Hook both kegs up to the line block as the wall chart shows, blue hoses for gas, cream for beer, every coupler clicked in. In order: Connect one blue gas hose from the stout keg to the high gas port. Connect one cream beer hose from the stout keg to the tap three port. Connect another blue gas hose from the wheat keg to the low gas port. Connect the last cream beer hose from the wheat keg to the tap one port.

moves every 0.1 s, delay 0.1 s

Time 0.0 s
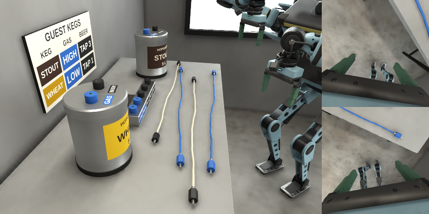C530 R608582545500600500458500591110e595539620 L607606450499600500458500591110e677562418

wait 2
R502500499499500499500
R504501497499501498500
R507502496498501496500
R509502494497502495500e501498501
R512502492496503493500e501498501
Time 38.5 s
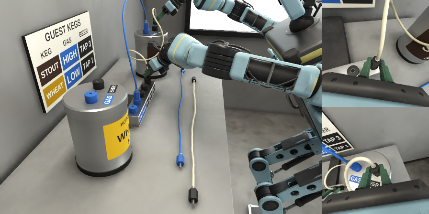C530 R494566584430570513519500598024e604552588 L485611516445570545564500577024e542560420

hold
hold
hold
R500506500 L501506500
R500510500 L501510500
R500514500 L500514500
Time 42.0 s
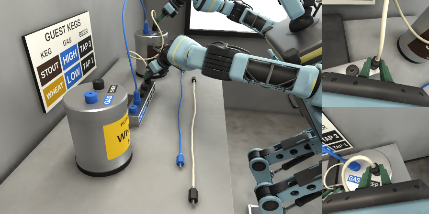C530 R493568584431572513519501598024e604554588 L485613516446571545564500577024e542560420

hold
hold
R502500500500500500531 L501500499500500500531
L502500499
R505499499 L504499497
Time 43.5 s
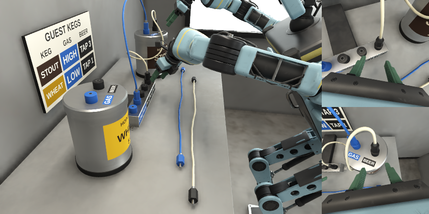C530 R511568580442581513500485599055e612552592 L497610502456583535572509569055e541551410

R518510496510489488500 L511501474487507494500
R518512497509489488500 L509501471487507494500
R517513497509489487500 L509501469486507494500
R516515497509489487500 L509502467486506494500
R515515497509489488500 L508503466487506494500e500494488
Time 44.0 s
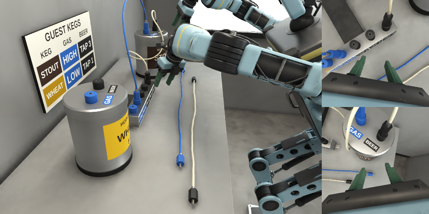C530 R521574578459590517475471592055e612551592 L502611487468593518581517556055e540548404

R515517498510489488500 L507504464487507494500e501493485
R514518499510488488500 L507504462487507494500e501493485
R512519499509488488500 L507503460487506494500
R512519499509489488500 L507503459486506494500
R511520499510489488500e496499498 L507504459486507494500
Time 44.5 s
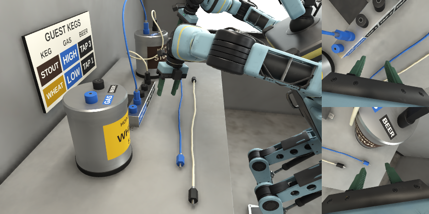C530 R528583578475593526449465578055e611552591 L506612467479598498589520541055e541545396

R510521500510489488500 L506504458487507494500
R509520501509489488500 L506504457487507494500
R508521501509489488500 L505504456486506495500e502497484
R506521501509489488500 L505504457486506495500e503495485
R505521501509489488500 L506504456487507494500e503495485
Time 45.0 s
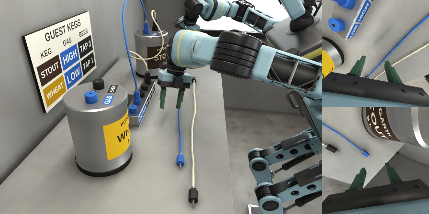C530 R533594578489592539426467559055e609553590 L508614444487596475595520524055e541544387

R504521502510489488500 L505503456487507494500
R503521503510489488500 L505503456487506494500
R501520503509489488500 L506503457486506494500
R500520504509489488500 L505503457486507494500
R499519504510489488500 L505502458487507495500e504497486
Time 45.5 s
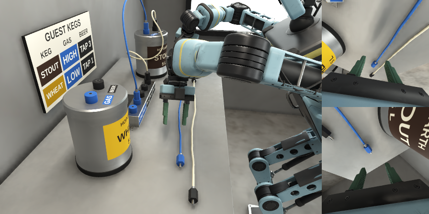C530 R535604579499586551411476539055e603555588 L511616422492589456599514509055e542543378

R498518505510489488500 L505502459487507495500e504496488
R496517505509489489500 L505501462487506495500e504496490
R495515505508490490500 L505502465488506494500
R495512504507491491500e489500492 L504501470490505495500
R496509503506493492500 L504500476492504497500
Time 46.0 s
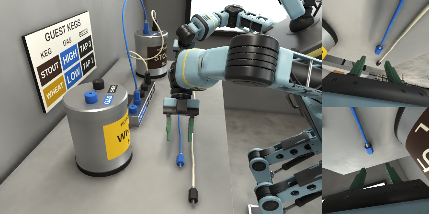C530 R533614582505575566401493515055e596558584 L513617399493576436600503493055e544542371

R497506503504495495500 L503500484494503498500
R498504502502497497500 L502500491496502498500
R499503501501498499500 L500500496
L500500498
hold
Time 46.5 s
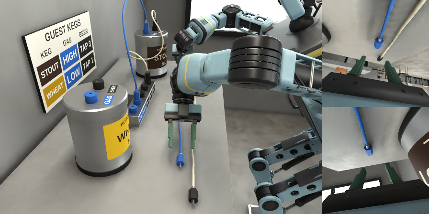C530 R532617583505570571400500508055e593558582 L514617393493571430599500489055e545542368

hold
R502507500500502500480 L500506501500499500480
R504514499500504500500 L500513502
R505521498500505499500 L499519502
R504523498500505499500 L499520502
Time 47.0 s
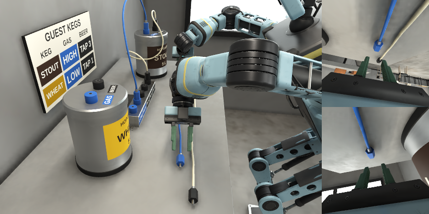C530 R533620583507570571401500511035e592559582 L514620393493571430600500490035e544544369

R503522499500504500500 L500520501499499500500
R502519499500503500500 L500518501e495509508
R502515500 L500515500e497506505
R501512500 L500512500e498505503
R500508500 L501508500
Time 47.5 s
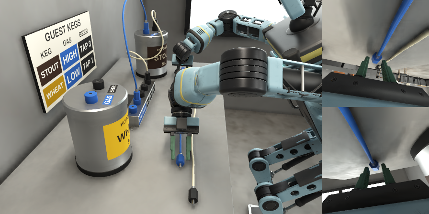C530 R534630582513570570401501517035e590564580 L514630394494570429600500491035e542549372

R499504500 L500503501
L500502500
hold
hold
hold
R500500500500500500465 L500500500500500500465
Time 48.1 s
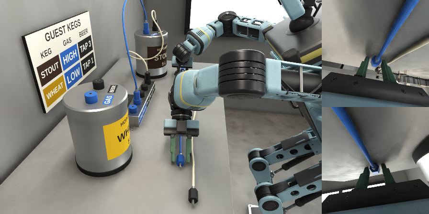C530 R534633582513570570401501517035e589566580 L514632393494570429600500491035e541550373

hold
hold
hold
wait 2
R501488496498502503500 L500487501503498502500
R501475492495504505500 L499474503505496504500
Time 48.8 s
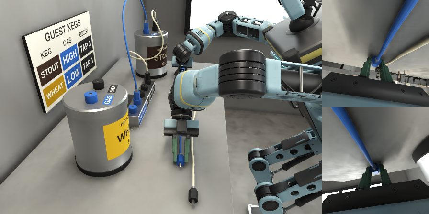C530 R534633582513570570401501517024e589566580 L514632393494570429600500491024e541550373

R501465487493506507500e508483505 L499464504507494506500
R500462483493507508500e506480503 L498460503509493507500
R498458477492508509500e506476500 L496455503510491508500
R497456472491509510500e503474497 L494453503511490508500
R496459467490510511500e501476495 L493454502512490508500
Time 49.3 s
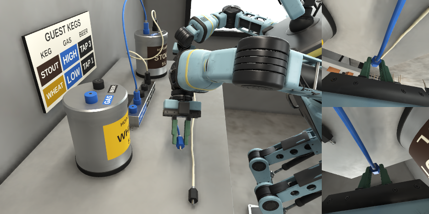C530 R534617576510578562404491527024e593556582 L513615395493578438599510501024e547540364

R494461463490510511500 L492454501512490509500
R493466458490509511500 L491458500511490509500e514493480
R491469454490509511500 L489461499511490509500e511498483
R489473452490509511500 L487465498511490509500e510496487
R488477450490509510500 L486467498512490509500e510494489
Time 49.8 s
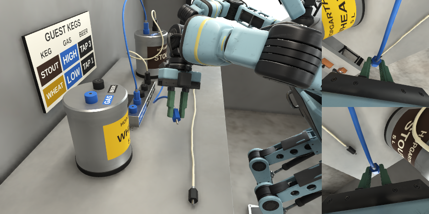C530 R531597556501589546414478545024e591547578 L509591396490589455595523523024e555534354

R487481449490509510500 L485469497512490509500e510494490
R485484447490509511500 L484472497511491509500
R484488447490509511500 L484475497511491509500e505501492
R483490447490509510500 L483477496511491509500e502507491
R483493447491509510500 L482480495511490509500
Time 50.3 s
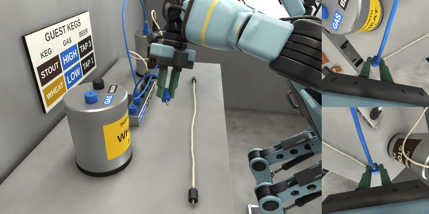C530 R523585526488595529430471565024e581542566 L500573394481595474583530548024e559531349

R482495446491509511500 L481482495511490509500e501506494
R480499446490509511500e484498471 L480483496511491509500e499508495
R479500447490509511500e485499470 L479485496511491509500e499508495
R478503448490509511500e483506470 L478487496511490509500e499508496
R477506448490509512500 L478489496511490510500e498511495
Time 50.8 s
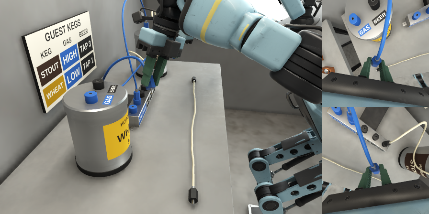C530 R513583500475595517447472580024e572540550 L491564392470595488569530566024e559535346

R476508450490509512500 L476490497512490510500
R475510452490509512500 L476492496512490510500
R473512455489510512500 L475493496512490510500
R472515458489510513500 L474495497513489510500
R472517463490510513500 L473496499513489510500
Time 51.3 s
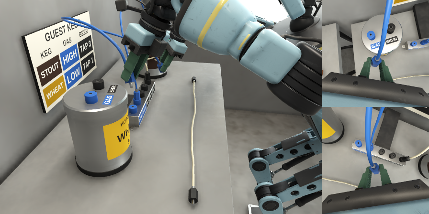C530 R498588471455589505470479593024e564546533 L477558390454589503548522585024e558540344

R472519469490510513500e493515475 L473498500512489510500
R472520475490510512500e495515479 L474499501512490511500
R473520481490509512500 L476501501512491510500
R476518487492508511500 L479501501510492508500
R481515493494506509500 L483501501508493507500
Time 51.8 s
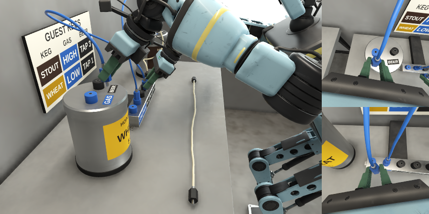C530 R485597455439579500489492599024e560555520 L464557390439578511530509595024e557544344

R487510497496504506500 L488501502506495505500
R492507499497503504500 L493501501504497503500
R496503499
L499500500500499501500
hold
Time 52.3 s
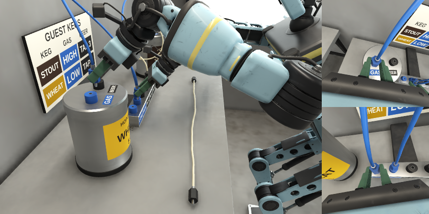C530 R477603452430571499499500600024e559560517 L457558391431571514520499598024e556546344

R500500501
hold
hold
hold
hold
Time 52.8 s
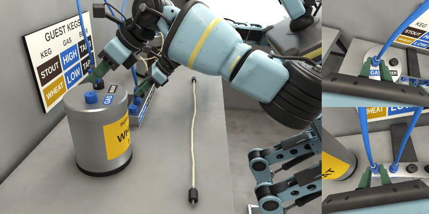C530 R477603452430571499499500600024e559560517 L457558391431571514519500598024e556546344

hold
hold
hold
hold
hold
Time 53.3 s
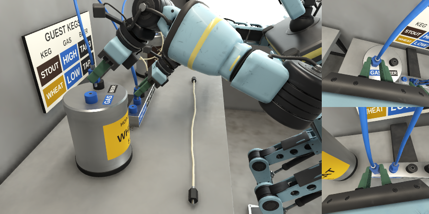C530 R477603452430571499499500600024e559560517 L457558391431571514519500598024e556546344

hold
hold
hold
hold
hold
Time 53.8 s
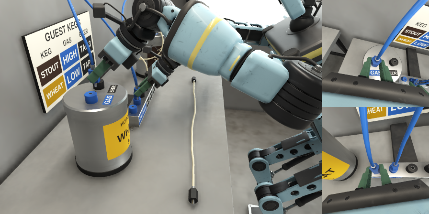C530 R477603452430571499499500600024e559560517 L457558391431571514519500598024e556546344

R497504499 L497502501e501497501
R493508499 L493505502
R490511499 L490507504
R489512499 L490509504
R492512498 L492509503
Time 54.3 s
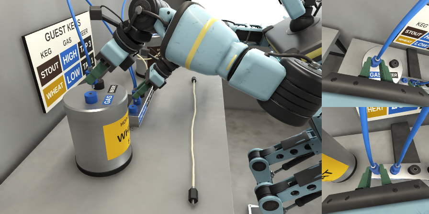C530 R475606452430571499499500600024e559562515 L454560392431571514519500598024e555546346

R496511499 L496510502
R499510500 L499510501
R500509500 L500509500
R500507500 L500506500
R500506500 L499506500
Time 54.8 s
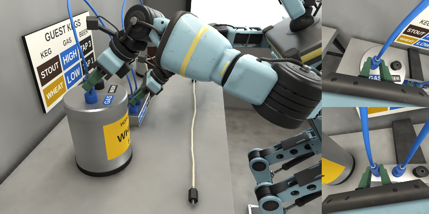C530 R472611451429571499499500600024e559566513 L452565393431571514519500598024e553548346

hold
R500504500500501499500
hold
hold
R500506500500500499500 L499507500500500499500
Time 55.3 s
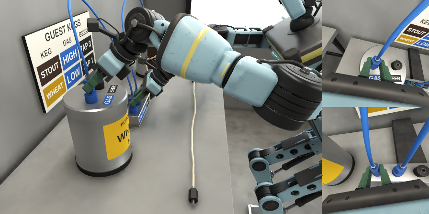C530 R472612451429571500499500600024e559567512 L452566393431571514519500598024e553548346

R500511500500500498500e500501497 L499511500500500498500
R499514500 L499514500
R499516500500500497500 L499517500499500497500
R499516500 L499517500499500496500
R499515500 L499515500
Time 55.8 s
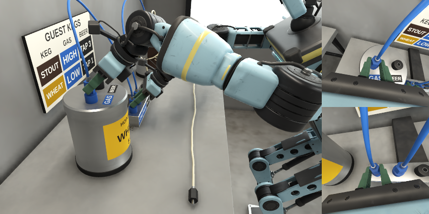C530 R472614451429571499499500600024e559567512 L452567393430570514519500598024e553549346

R499515500500500496500
hold
hold
hold
R499508500500500498500 L499508500500500497500
R500502500500500499500 L499502500500500498500
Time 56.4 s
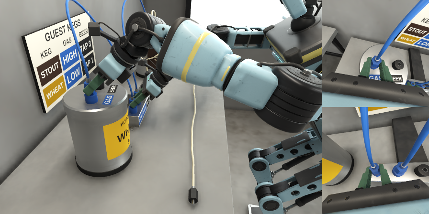C530 R472614451429571499499500600024e559567511 L452568393430570514519500598024e553550346

R500499500 L499499500
R500497500500500500500 L499497500
hold
L500497500500500501500
R500499500 L500498500
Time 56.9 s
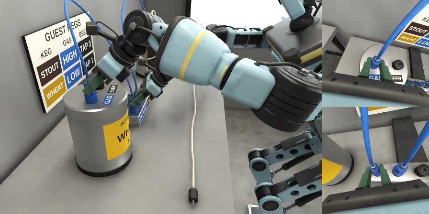C530 R472614451430571500499500600024e559567512 L452568393432572514519500598024e553549346

R500500500 L500499500
L500500500
R500500500500500500500
hold
hold
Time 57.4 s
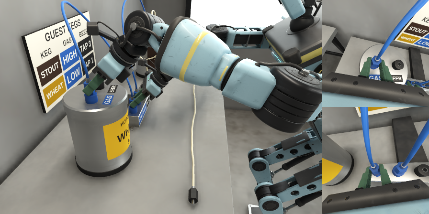C530 R472614451430571500499500600024e559567512 L452567393431571514519500598024e553549346

R500500500500500500531 L500500500500500500531
R502500500 L501499500
R504499500 L504499499
R507499500 L507499498
R511498501501499499500 L511498498499501500500
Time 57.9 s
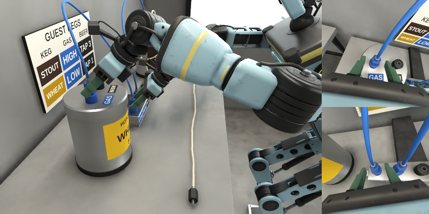C530 R473614451430571500499500600055e559567513 L453567393431571514519500598055e554549346

R515497501501498498500 L515497497498502499500e508495491
R519496502503497497500 L519497496496503497500
R522497503505496495500e501490511 L521497496495505495500
R522498505507493492500e501489510 L522499496492507493500
R521499508508491490500e501489510 L521501494490509492500
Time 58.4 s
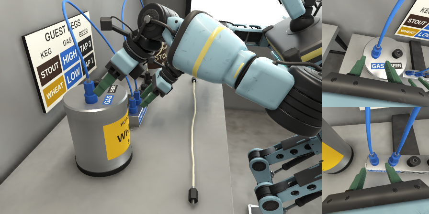C530 R482612452433574500495496600055e559563518 L461566391434574513524504597055e558548341

R520500511510491489500 L520504494488510491500
R520501514511490489500 L520506494488511490500
R519501518511490488500 L520508493488511490500
R520501522511490488500 L520510492487511490500
R520502524510489488500 L519513492487511491500
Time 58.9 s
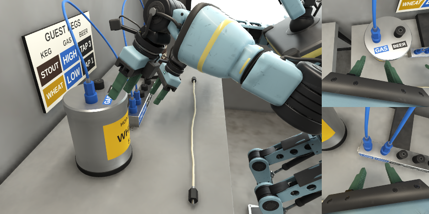C530 R493612459449586504475481595055e560558524 L472568387449586507543519588055e559546340

R521502526510489488500 L519514492487511491500
R521503529511490488500e504492516 L520516490487510490500e503498498
R521503531511490488500e504491516 L521518489487510490500e503499497
R521503533511490488500 L520519489488511490500e502501497
R521503535511490488500 L520520489488511490500
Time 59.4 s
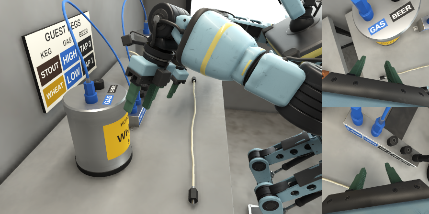C530 R505613475469594514450471582055e561555533 L484577381465593492566530569055e560545339

R522503537511489488500 L520521489487511490500
R522503539511489489500 L520521489487511490500
R522503540511490489500e508494521 L520522488487511490500
R521503540511490488500 L520523488488510491500
R521503540511490488500 L520524488488510491500
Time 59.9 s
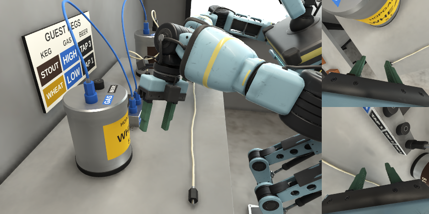C530 R518614496485595528429470563055e565553544 L495588375479594475583531546055e562547336

R522504541511490488500 L520524488487511490500
R522503542511490488500 L519523488487511490500
R522502542511490488500e511495519 L519523488487511490500
R521502541511489488500e512490517 L519523488487511490500e501504498
R521501541511489488500e512484513 L519522488487511490500
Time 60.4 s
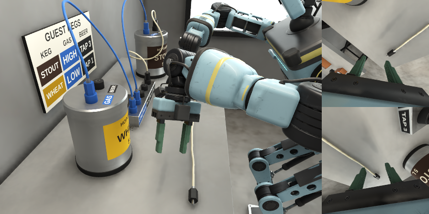C530 R530616518499589545412477542055e571552556 L505601368487589456595524521055e562551334

R520501540511490489500e512486513 L519520488487511491500
R520502539511490489500 L519521489488510491500
R519501537511490489500 L518520489488510491500
R518501534510491489500 L516517490488510491500
R515500527509492491500 L513514492490508492500
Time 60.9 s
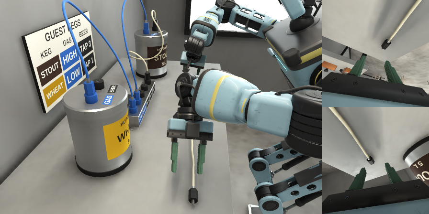C530 R541617538506578562403491521055e577547564 L515612362490578438599510497055e562554333

R512500522507494493500 L511511494492506494500
R509500515505496495500 L508508495495505496500
R505500509503497497500e503496502 L505505497497503497500
R502500504
hold
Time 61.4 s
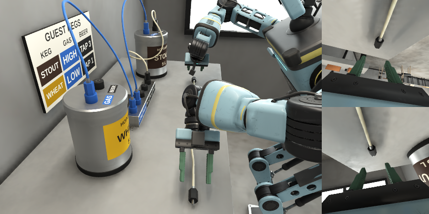C530 R546617547508571570401500511055e581546568 L519617359491571430599500487055e562556333

R500500500 L500500500500500500500
hold
R500501500500500500480 L500501500500500500480
R500507501501501499500 L500507501
R500514501 L499514502500501500500
R500520501500501500500 L499519502
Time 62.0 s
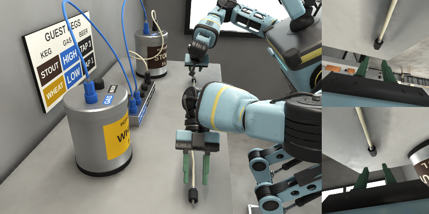C530 R546619548509570570401501512035e580547567 L519619359491571430599500487035e561557334

R500523501500501500500 L500521502
R501522501 L500521501500501500500e494505506
R500519500500501500500 L500518501
R500515500 L500514501
R500511500 L500511500500500500500
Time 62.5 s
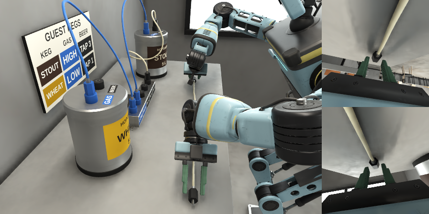C530 R546630548510570570401501514035e578553566 L519629360490571430599500486035e559560336

R500506500 L500507500
R500504500 L500504500
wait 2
R500500500
hold
R500500500500500500465 L500500500500500500465
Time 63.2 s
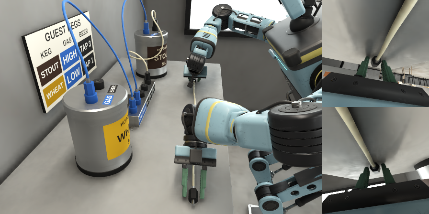C530 R546632548510570570401501514035e577556566 L519632360490571430599500486035e558561337

hold
hold
hold
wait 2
R499488498498502503500 L500488502502498502500
R499476495496505505500e507484504 L499476504505495504500
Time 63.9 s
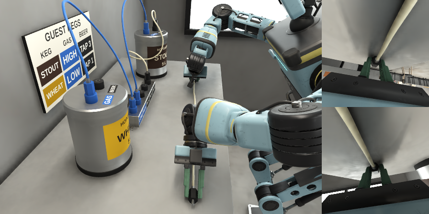C530 R546632548510570570401501514024e577556566 L519632360490571430599500486024e558561337

R498467492495507507500 L498466506508494505500
R497463489494508509500 L498461508509493506500
R495459487492509510500 L496456510510491507500
R493457484491510511500 L494453512511490508500
R492458481491511511500e509479499 L492453513511490509500e506482498
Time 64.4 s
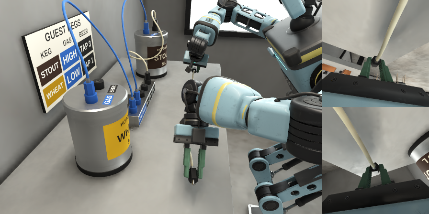C530 R544615543508578562404488527024e582546569 L518614364490579440599511499024e563556332

R490461479491511512500 L490455515512490509500e504481502
R488465477491511512500 L488457516512489509500
R487469475491511512500 L487459517512489509500
R485473474491511512500 L485463518512490509500
R483476472491511513500 L483465518512490509500
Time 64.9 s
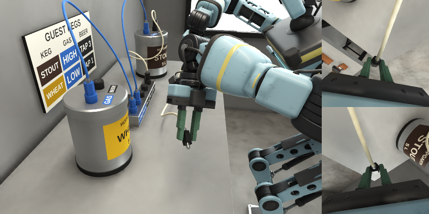C530 R539597533501588548415475546024e585537567 L513592371487588455595524519024e565547333

R482481471491511513500 L482468519512490509500
R481484471491511513500e495492487 L481471519512489509500e496487510
R480488471490511512500e494493486 L479474520512489509500e496487511
R480490470490511512500e493495486 L478475520513490509500
R479494470491511513500e492498486 L478478520513490510500
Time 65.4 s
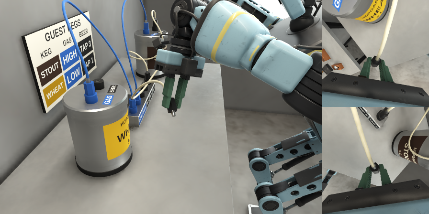C530 R529585517487593533436466569024e582533560 L503573383479594474583531546024e562540339

R477496470491511513500e491499485 L477480520512490510500
R476499471491511513500 L476483519512490509500
R476502472490511513500 L475485519512489510500
R476506474490511513500 L474488518512489510500
R475507475491511513500 L474488518512490510500
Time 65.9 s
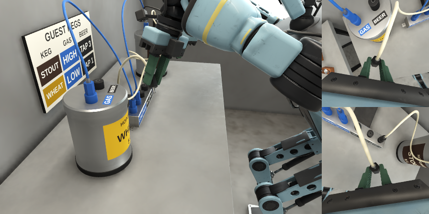C530 R516584501471593522461467586024e576533552 L491563393467594491566530568024e559537345

R474509476491511513500 L474490518512490509500
R474511478491511513500e491507487 L473493517512490509500
R474513481491511513500e492507488 L473495516513490510500
R474515483491510512500e492509489 L473496514513489510500
R474517486491511512500 L473497513512489510500
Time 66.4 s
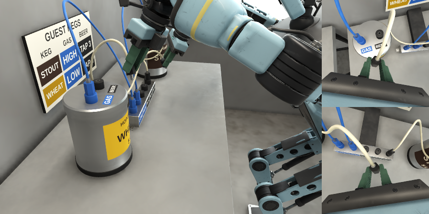C530 R502589489453587516487476596024e571537545 L476558403452588504547522586024e555538350

R474518489491511513500 L474498513512490510500e495504505
R475519491491510513500 L475500510512490509500e496503504
R477519494491510512500 L476501508511491509500
R480517497493509510500 L480501507509492508500
R484514499494507508500 L484502505508494506500
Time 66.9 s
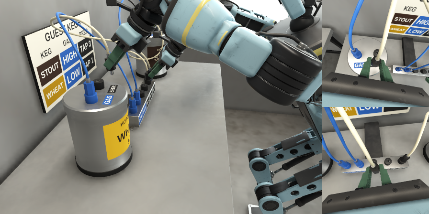C530 R488599483437577513511492599024e566545539 L463557409437577512527507596024e552540354

R490509500496505506500 L489501503505496504500
R493505500498503504500 L493500501503497503500
R497503500499501502500 L497500501
R499501500
hold
